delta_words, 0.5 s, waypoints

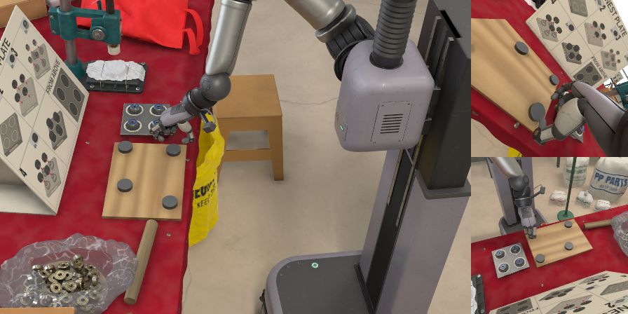R -93 1283 1367, 1 100 0, -99 1 10, 27, tips 13 12 91, 13 66 91, 5 37 62, -9 34 55. Base. Camera 1322, 3 70 72, 100 -4 0

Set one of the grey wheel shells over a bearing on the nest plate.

R right 1 down 29 away 1 tipaway 0 open 1t500500500i500500500m500500500r500500500 B500500500
